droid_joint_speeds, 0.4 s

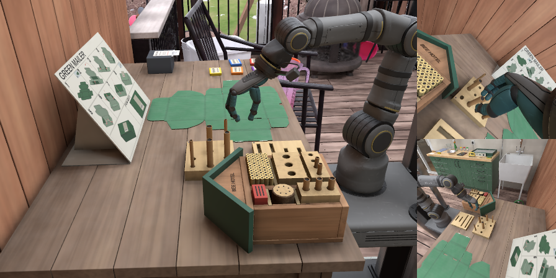R joints -19 -22 -4 113 -13 54 19, 402 72 999, 0 1 -100, 100 0 0, 19, tips 13 24 105, 17 55 105, 3 55 106. Torso joints 378. Base. Camera 483 894 1400, 1 -87 -49, -100 1 -3

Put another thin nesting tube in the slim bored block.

[0.03, 0.20, -0.52, -0.02, 0.26, -0.26, -0.65, 0.77, 0.000, 0.000, 0.000, 0.000, 0.000, 0.000, 0.000, 0.000, 0.000, 0.000, 0.000, 0.000, 0.000]
